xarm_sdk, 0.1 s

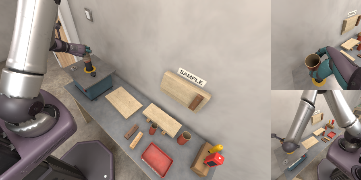R 500 324 375, 56 42 -71, 60 -80 0, 48, tips 14 14 124, 24 77 126, 6 77 125, -10 42 56, -22 42 51. Base. Camera 96 -393 876, 54 35 -76, 61 -79 7
arm.set_servo_cartesian([499.7, 323.7, 375.0, 179.9, -44.8, 36.8])
arm.set_gripper_position(424)
arm.move_thumb(14.4, 14.0, 124.4)
arm.move_index(23.7, 76.8, 125.6)
arm.move_middle(6.2, 76.9, 125.3)
arm.move_ring(-10.4, 42.1, 56.0)
arm.move_little(-21.8, 41.5, 50.8)
base.move(0.0, 0.0, 0.0)

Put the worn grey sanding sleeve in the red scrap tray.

arm.set_servo_cartesian([497.7, 314.4, 431.6, 179.9, -44.8, 35.6])
arm.set_gripper_position(291)
arm.move_thumb(16.0, 31.4, 122.0)
arm.move_index(22.7, 67.0, 124.3)
arm.move_middle(6.0, 67.7, 123.1)
arm.move_ring(-10.6, 42.4, 55.8)
arm.move_little(-21.3, 41.5, 50.7)
base.move(0.0, -0.1, 0.0)
